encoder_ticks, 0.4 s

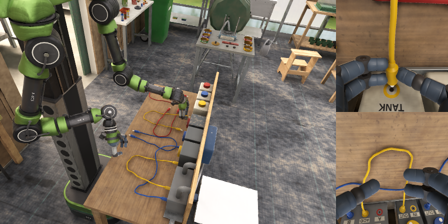R joints -42 -31 122 -39 -98 -49, 300 -140 940, 34 12 -94, -11 99 8, 30, tips 0 -24 130, 12 23 131, -12 23 131. L joints 5 5 78 -41 -63 -83, 561 317 862, 29 -4 -95, 13 99 0, 8, tips 0 13 128, 12 -12 130, -12 -12 130. Torso joints 784. Base. Camera 654 -804 1895, -14 73 -67, 96 26 8
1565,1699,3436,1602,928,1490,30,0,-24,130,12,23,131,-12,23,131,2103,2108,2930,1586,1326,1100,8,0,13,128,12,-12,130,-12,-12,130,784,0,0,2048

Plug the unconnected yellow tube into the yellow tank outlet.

1564,1699,3436,1602,927,1491,30,0,-24,130,12,23,131,-12,23,131,2097,2128,2908,1582,1314,1108,0,0,1,121,12,0,122,-12,1,122,784,0,0,2048
